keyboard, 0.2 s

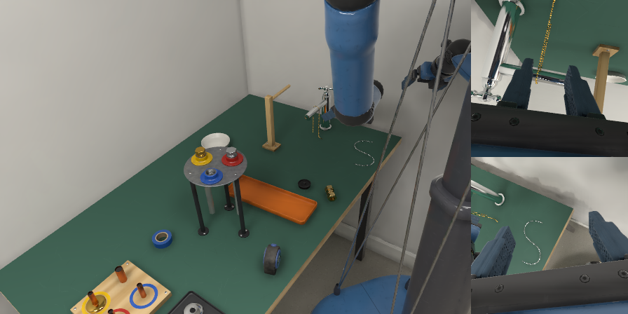R 546 661 1185, -13 77 63, 98 20 -4, 94. L 272 794 1278, -47 68 57, -73 7 -68, 41. Camera 1686, -6 60 80, 99 11 0

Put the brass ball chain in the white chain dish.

L> d1 f11 w13 k1 e6 j3
